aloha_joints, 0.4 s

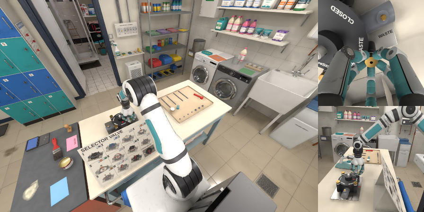R joints -2 43 90 -1 47 170, 654 17 103, 0 -1 -100, -98 -21 0, 21, tips 0 -18 145, 18 -5 145, 11 16 145, -11 15 146, -17 -5 146. Torso joints 767. Base. Head -33 44. Camera 10 142 856, 59 -39 -70, -55 -83 0
[-0.031, 0.758, 1.565, -0.012, 0.817, 2.965, 0.13, 0.000, -0.018, 0.145, 0.018, -0.005, 0.145, 0.011, 0.016, 0.145, -0.011, 0.015, 0.146, -0.017, -0.005, 0.146, 0.767, 0.000, 0.000, 0.000, -0.584, 0.776]

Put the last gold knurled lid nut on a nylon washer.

[-0.034, 0.757, 1.568, -0.020, 0.810, 2.979, 0.15, 0.000, -0.020, 0.145, 0.019, -0.005, 0.145, 0.011, 0.017, 0.145, -0.011, 0.016, 0.146, -0.018, -0.005, 0.146, 0.766, 0.000, 0.000, 0.000, -0.584, 0.776]
